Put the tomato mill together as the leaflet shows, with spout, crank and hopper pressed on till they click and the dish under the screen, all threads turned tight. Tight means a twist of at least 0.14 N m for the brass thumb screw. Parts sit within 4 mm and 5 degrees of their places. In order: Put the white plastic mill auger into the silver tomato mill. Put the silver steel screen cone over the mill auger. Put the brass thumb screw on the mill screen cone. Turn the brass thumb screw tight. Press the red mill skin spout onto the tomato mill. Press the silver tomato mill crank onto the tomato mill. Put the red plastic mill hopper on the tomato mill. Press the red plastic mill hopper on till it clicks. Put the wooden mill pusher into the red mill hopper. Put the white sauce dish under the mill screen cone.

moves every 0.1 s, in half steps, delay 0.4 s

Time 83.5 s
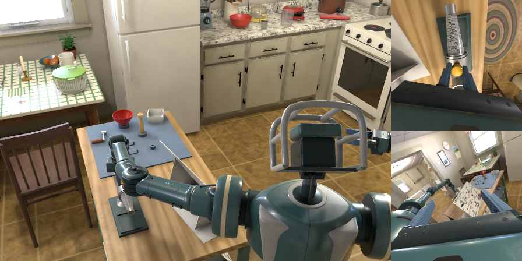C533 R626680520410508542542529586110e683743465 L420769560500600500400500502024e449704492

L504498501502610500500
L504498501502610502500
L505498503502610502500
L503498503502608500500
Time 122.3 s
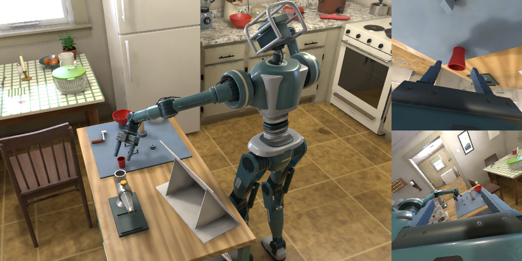C533 R580680763405508471475529592110e660743760 L402798643470576443588500453070e467715633

hold
L500500500500500500460
L500500500500500500460
L500500500500500500460
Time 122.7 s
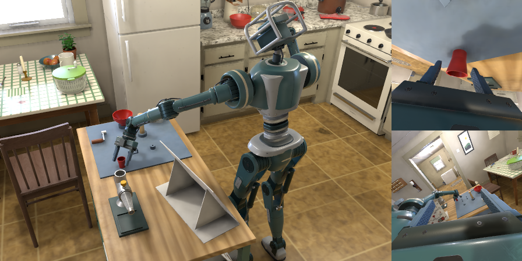C533 R580680763405508471475529592110e660743760 L400802640470577443588500452070e468718634

L500500500500500500460
L500500500500498500460
L500500500500500500490
L500500500500500500490
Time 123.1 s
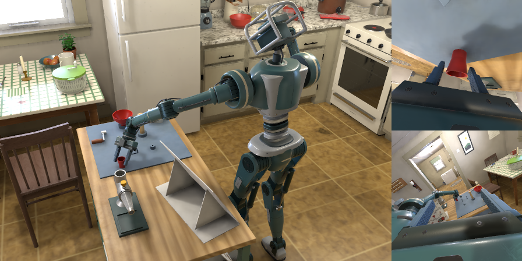C533 R580680763405508471475529592110e660743760 L400802640469577443588500452047e468718634

L500500500500500500490
hold
hold
hold
hold
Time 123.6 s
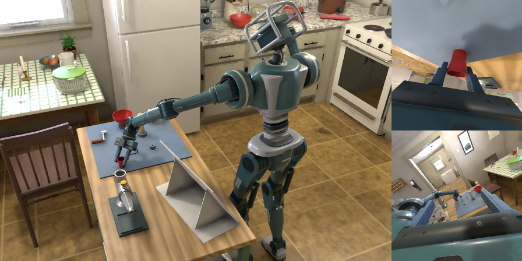C533 R580680763405508471475529592110e660743760 L400802640470577443588500453042e468718634

L496468499
L492436500
L485416499
L480410500
L475406499
L477406499
L477406499
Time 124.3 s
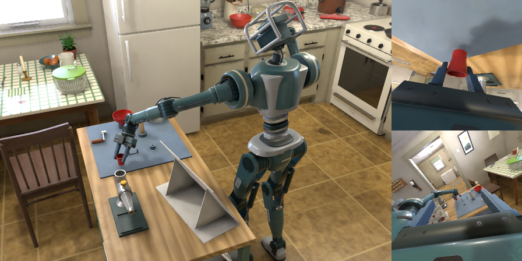C533 R580680763405508471475529592110e660743760 L400795640470577443588500453042e467714631

L475406499
L475408499
L475406499498500502500
L475406499
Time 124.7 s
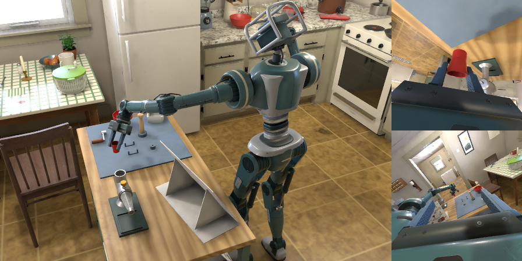C533 R580680763405508471475529592110e660743760 L395774640470577444588500453042e467707627

L477406499
L476404501
L476406501
L475404499
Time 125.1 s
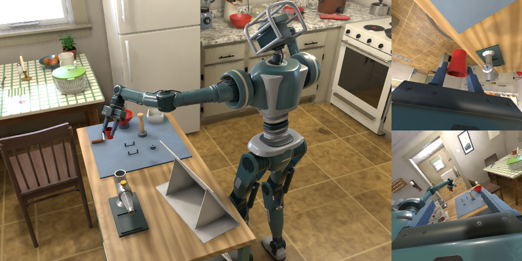C533 R580680763405508471475529592110e660743760 L390754640470577444588500453042e466702627

L477408499
L484430500
L488454501
L494478499
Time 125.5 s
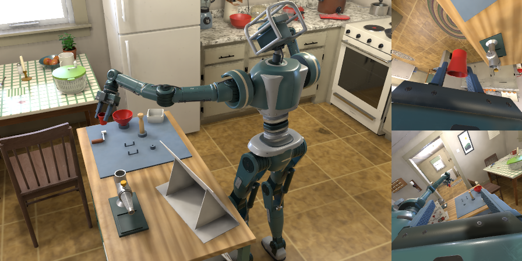C533 R580680763405508471475529592110e660743760 L385733640470577444588500453042e465697632

hold
hold
hold
B499500500
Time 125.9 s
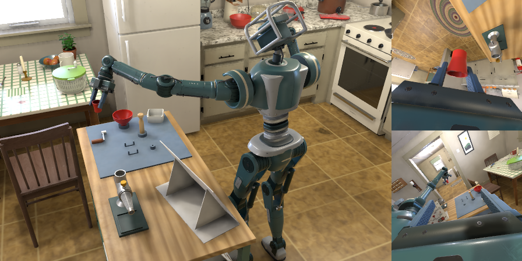C533 R580680763405508471475529592110e660743760 L381717640470577444588500453042e465690642

B495502502
B487504506
B477507510
B467511513
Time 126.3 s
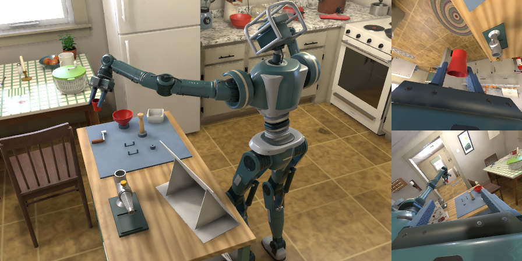C533 R580680763405508471475529592110e660743760 L381717640470577443588500453042e465690642

B460514516
B453515520
B447516523
B441518524
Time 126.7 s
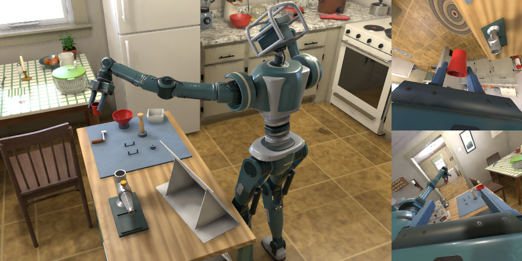C533 R580680756405508469472529592110e659743756 L383717628471577443589500455042e467690634

L502498498 B438520525
B436520527
B436520528
B437520527
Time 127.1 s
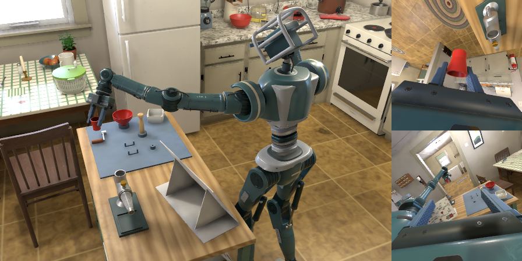C533 R579680733407508463467529590110e658743739 L391717592475577441592500460042e473690606

B439519525
B443518524
B447517522
B454515519
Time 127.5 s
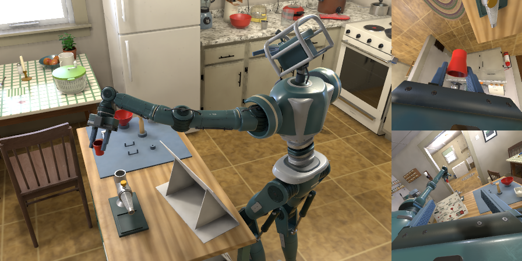C533 R580680701411508456459529587110e659743715 L404717546480577439595500468042e485690567

B462512516
B470510513
B479507509
B487504505
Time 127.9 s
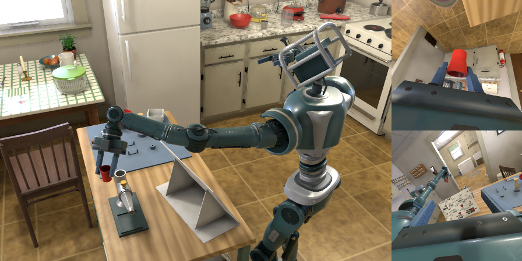C533 R584680675414508450453528584110e661743693 L419717507484577438597500475042e499690533

hold
hold
hold
hold
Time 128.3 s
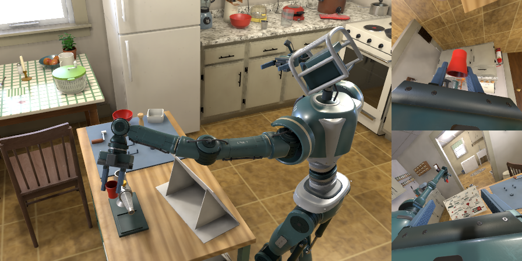C533 R586680662416508447451528582110e663743682 L427717489486577438598500478042e507690515

hold
hold
hold
L500540510520512500500
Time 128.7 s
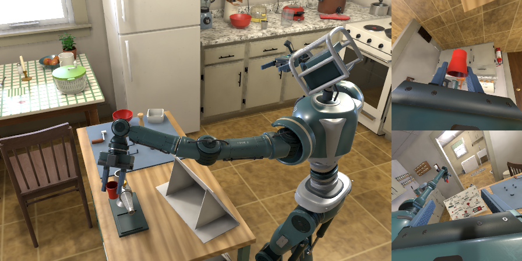C533 R586680662416508447451529582110e663743681 L427717489486577437598500478042e508690514

L503578522543524499500
L507590523551526499500
L506586529553524501500
L510586535555522500500
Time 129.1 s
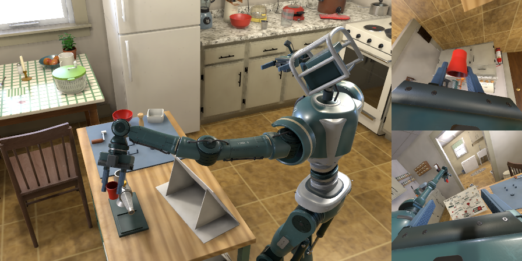C533 R586680662416508446450529582110e663743681 L427718489485578439597500477042e508690514

L510584537555520500500
L513582540557514500500
L514580544559508499500
L516578544559500499500
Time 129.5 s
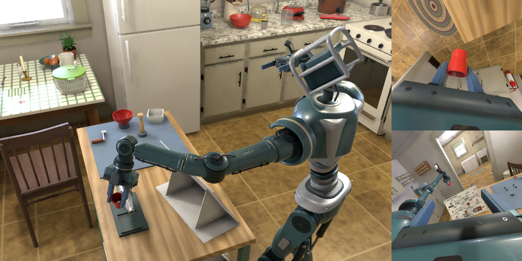C533 R586680662416508446450529582110e663743681 L429739496477595480591514461042e515698496

L516574544557494500500
L514570544555486500500
L511568541553480501500
L510568537551474501500
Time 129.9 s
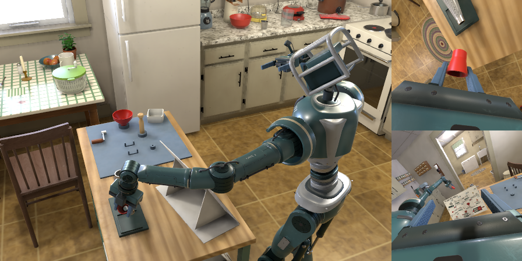C533 R586680662416508446450529582110e663743681 L431754504476596518588529463042e519700491

L507564533549468501500
L506560527546462502500
L503554522539460502500
L501540514529468500500
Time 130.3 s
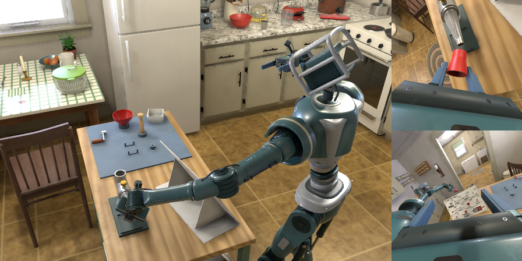C533 R586680662416508446450529582110e663743681 L434769513471581551591540487042e521703487

L502528510518480500500
L501512504508490500500
hold
hold
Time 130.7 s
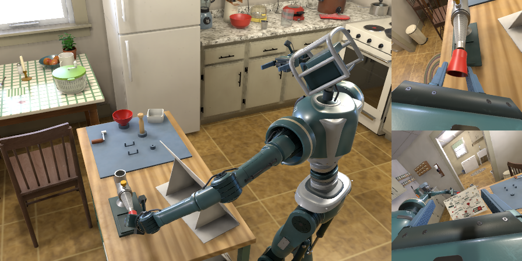C533 R586680662416508446450529582110e663743681 L435782519454562564588540525042e523707486

hold
hold
hold
hold
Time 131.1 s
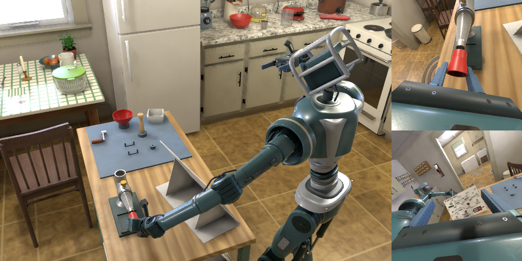C533 R586680662416508446450529582110e663743681 L435784520450558564586538533042e523709486

L493502514498496500500
L488502527496494501500
L488502529
L491500523
L497502513
L499500504
hold
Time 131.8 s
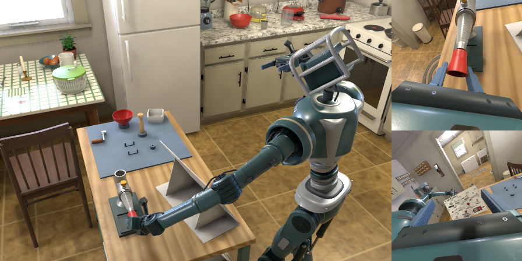C533 R586680662416508446450529582110e663743681 L433784523448559562585539534042e523709486

L500500500498500498500
hold
L500500498500500500500
hold
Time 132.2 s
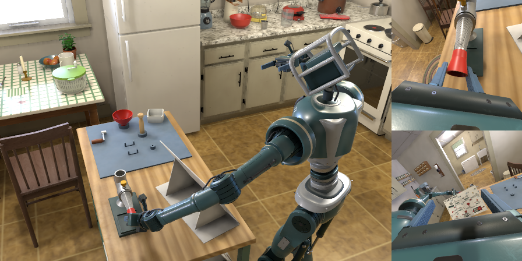C533 R586680662416508446450529582110e663743681 L432784526448559562585539535042e522710487

hold
L499500506
L496500511
L495502513
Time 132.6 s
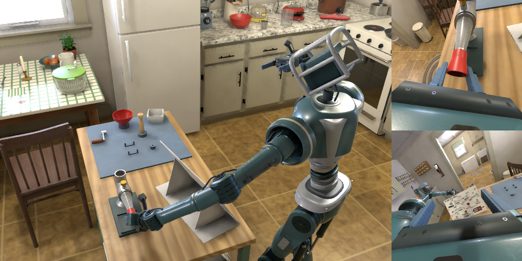C533 R586680662416508446450529582110e663743681 L432784526448560561585539534042e522709487

L494502518
L493500522
L494500528
L494502528
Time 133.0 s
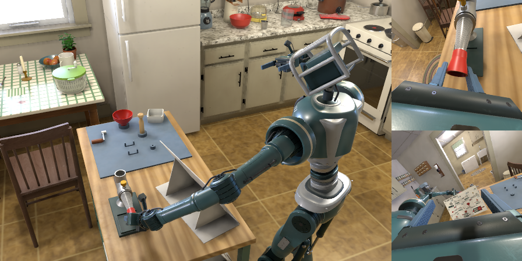C533 R586680662416508446450529582110e663743681 L432784526448560561585539534042e522710487

hold
hold
L496502521
L499502515
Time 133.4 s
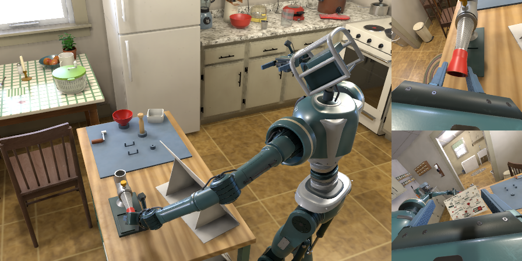C533 R586680661416508446450528582110e663743681 L431784526448560560585540535043e522710487

L500500510
L501500506
L500500500
L501500496
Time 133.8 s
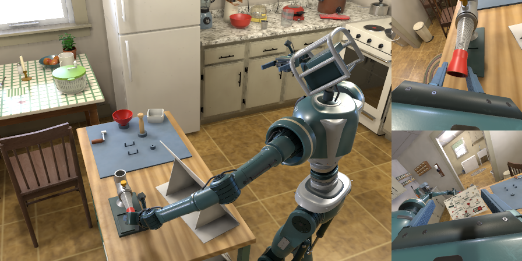C533 R586680661416508446450528582110e663743681 L431784526448560560585540535042e522710487

hold
hold
hold
L500500498
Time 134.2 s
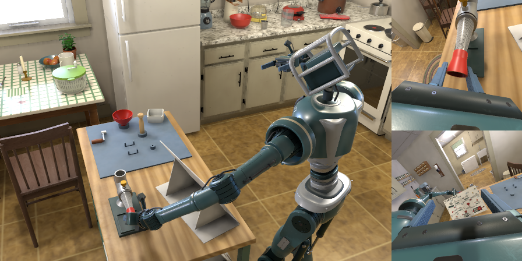C533 R586680662416508447451529582110e663743681 L431784526448560561585539534042e522710488

L500500500500500500520
L500500502
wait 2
L502496498
L515482482
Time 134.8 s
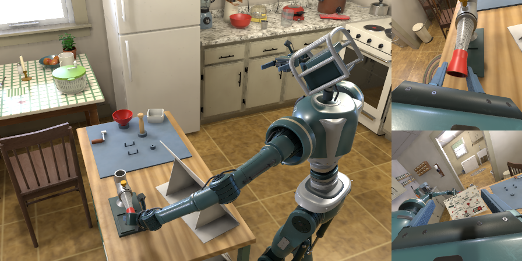C533 R586680662416508446450529582110e663743681 L431784526448560561585539534048e522710488

L530466467500502498500
L540446477503506493500
L543430501507510484500
L540416534511518475500
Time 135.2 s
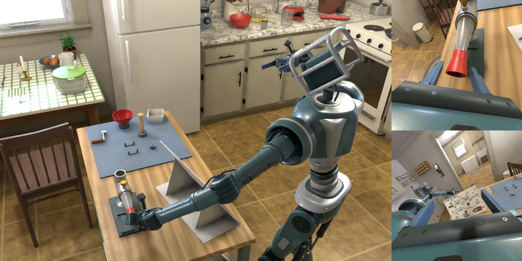C533 R586680662416508446450529582110e663743681 L431784526448560561585539534062e522710487

L539408559514524468500
L539404567513526464500
L541404567510526463500
L546406570506526462500
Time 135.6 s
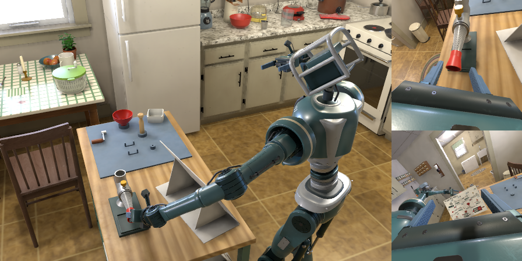C533 R586680662416508446450528582110e663743681 L439773523454561564589533532062e527698481

L549410573502526463500
L555418572496526462500
L561424575488528462500e462532541
L568436575476528466500e457528556
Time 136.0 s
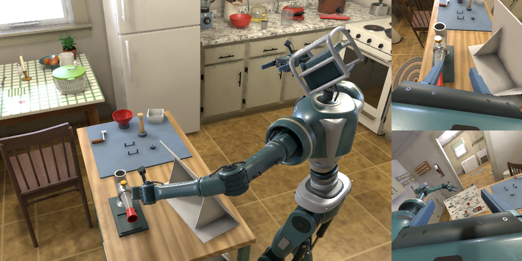C533 R586680662416508446450529582110e663743681 L449750538487563577599503514062e527696481

L574442578469526470500e453522566
L576454577460518478500e460510562
L576464576457508489500
L578474577456498504500
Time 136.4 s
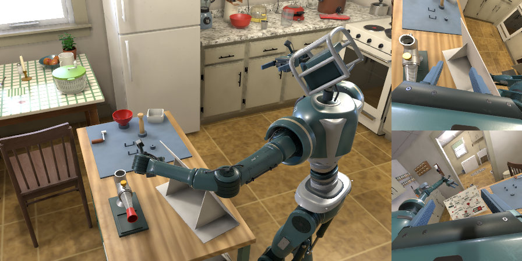C533 R586680662416508446450529582110e663743681 L460734552516565574598478498062e522701486

L573484574456488516500
L573494574466474522500
L574504576477462526500
L570514569490456529500
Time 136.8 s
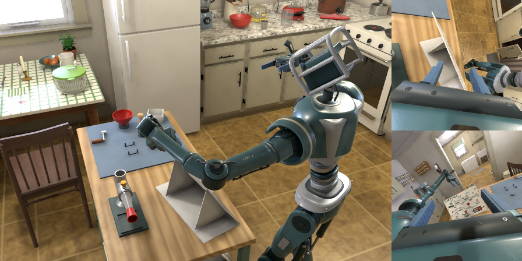C533 R586680662416508447450529582110e663743681 L477724569537579550592461494062e513704499

L565520562502452528500
L559524557508450527500
L554522552510454527500
L541516538509466521500
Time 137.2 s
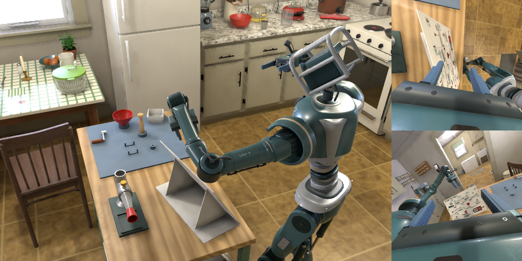C533 R586680662416508446450529582110e663743681 L493722586516594531595477520062e510703506

L526510525507476513500
L513506512503488505500
hold
hold
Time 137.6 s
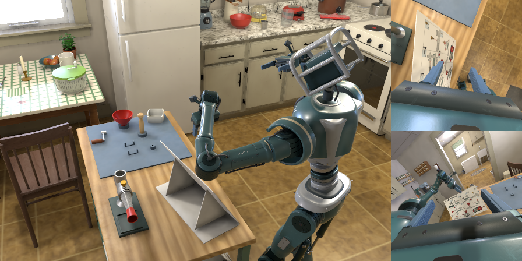C533 R586680662416508446450529582110e663743681 L506727599483593533585496553062e508704511

hold
hold
B500499501
B500497503
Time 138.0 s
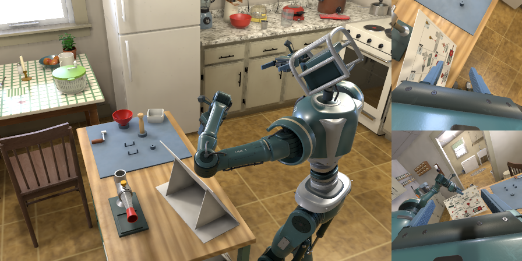C533 R586680662416508446450529582110e663743681 L510728602474590534579500562062e507705516

B500496505
B500495506
B500493508
B500492509
B500491511
B501489512
